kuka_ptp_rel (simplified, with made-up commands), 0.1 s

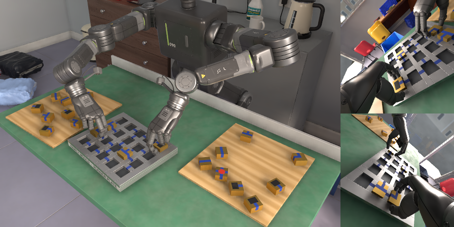R joints 96 -4 -84 32 113 -68 -57, 627 92 42, 0 0 -100, 4 100 0, 40, tips 15 19 124, 24 74 125, 7 74 125, -10 43 56, -22 42 51. L joints -45 118 43 114 64 -46 63, 527 304 43, 0 0 -100, -100 2 0, 40, tips 15 -19 124, 23 -74 126, 7 -75 125, -10 -43 56, -22 -42 51. Torso joints 184. Base. Camera 1071 874 704, -59 -57 -57, -69 72 0

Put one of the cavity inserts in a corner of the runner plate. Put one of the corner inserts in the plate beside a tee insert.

R: PTP_REL {A1 0.68, A2 0.52, A3 0.26, A4 0.99, A5 -0.08, A6 -0.43, A7 0.84}
R: GRIP(35.9)
R: SET_thumb({thumb_x -0.2, thumb_y 7.2, thumb_z -0.2})
R: SET_index({index_x 0.0, index_y -3.8, index_z -0.1})
R: SET_middle({middle_x -1.3, middle_y -3.5, middle_z -0.1})
R: SET_ring({ring_x 0.0, ring_y 0.0, ring_z 5.0})
R: SET_little({little_x 1.0, little_y -1.0, little_z 4.0})
L: PTP_REL {A1 1.26, A2 -0.14, A3 0.11, A4 0.16, A5 1.44, A6 -0.74, A7 -1.01}
L: GRIP(40.8)
L: SET_thumb({thumb_x 1.0, thumb_y -0.6, thumb_z -0.1})
L: SET_index({index_x 1.0, index_y 0.9, index_z 0.0})
L: SET_middle({middle_x 0.0, middle_y 1.5, middle_z -0.1})
L: SET_ring({ring_x 0.1, ring_y 2.3, ring_z 5.1})
L: SET_little({little_x -0.4, little_y 2.0, little_z 4.0})
